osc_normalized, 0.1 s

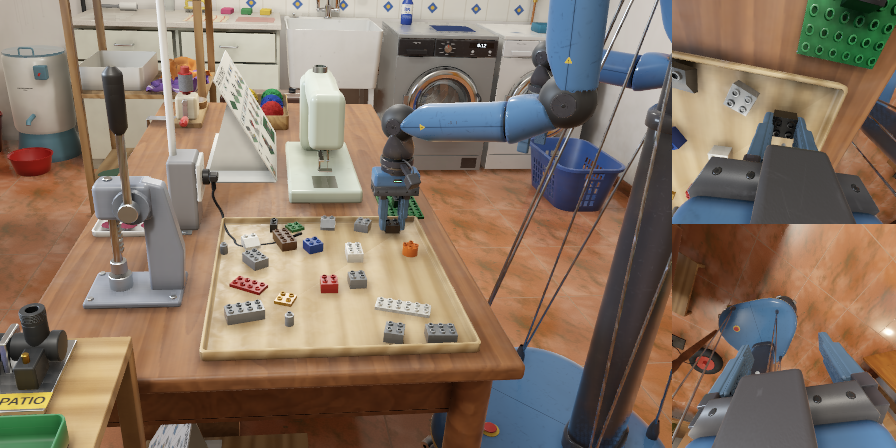R 253 -222 881, 0 0 -100, 0 -100 0, 94. L 334 275 793, 0 0 -100, -69 -72 0, 31. Base. Camera -331 1268 1353, 58 -69 -43, -76 -65 4

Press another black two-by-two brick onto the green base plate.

[0.000, 0.000, 0.000, 0.000, 0.000, 0.000, -1.00, 0.066, -0.092, 0.054, 0.000, 0.000, 0.000, 0.59, 0.000, 0.000, 0.000]
